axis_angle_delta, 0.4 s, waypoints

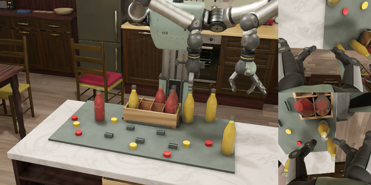R 394 140 226, -4 0 -100, -100 2 4, 44, tips 0 -32 145, 23 102 129, 0 30 147, -23 101 130. L 481 381 266, 0 -1 -100, -3 -100 1, 45, tips 0 32 145, 23 -100 131, 0 -31 147, -23 -100 131. Base. Camera 1870 228 824, -89 -22 -41, -25 97 1

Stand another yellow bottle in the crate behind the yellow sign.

right position: 0.1 0.0 -1.4; rotation: -0.25 -0.61 -0.75 0.1; gripper: 3.5; thumb: 0.0 0.5 0.0; index: 0.0 0.0 0.0; middle: 0.0 -0.5 0.0; ring: 0.0 0.1 -0.1
left position: 0.0 0.1 0.0; gripper: 4.5; thumb: 0.0 0.0 0.0; index: 0.0 -0.3 -0.3; middle: 0.0 -0.1 0.0; ring: 0.0 -0.4 -0.4
base: 0.0 0.0 0.0
